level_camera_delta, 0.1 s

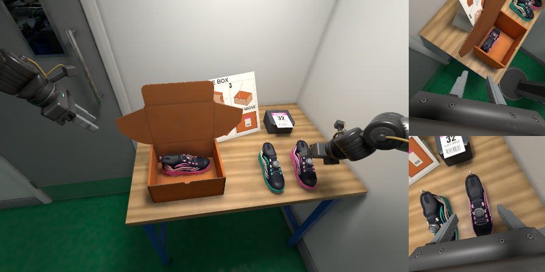R 422 570 483, 2 85 53, 100 0 -4, 88. L -338 378 446, 41 88 23, 50 0 -87, 40. Base. Camera 697, 0 70 72, 100 0 0

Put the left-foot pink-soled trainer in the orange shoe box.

R500516509500500500500 L500500500 B500500500
